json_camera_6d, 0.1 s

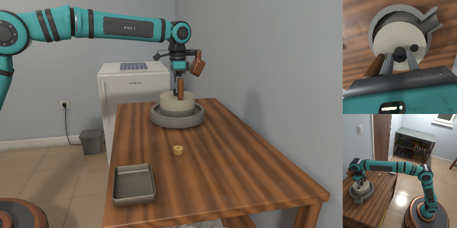R 26 -105 951, 1 93 37, -13 -36 92, 34. Camera 1185, -1 -93 -37
{"arm": {"position": [0.026, -0.105, 0.951], "rotation": [-0.992, 0.056, -0.117, -0.130, -0.362, 0.923], "gripper": 0.034}}

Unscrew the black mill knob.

{"arm": {"position": [0.026, -0.105, 0.951], "rotation": [-0.772, 0.238, -0.589, -0.635, -0.277, 0.721], "gripper": 0.000}}
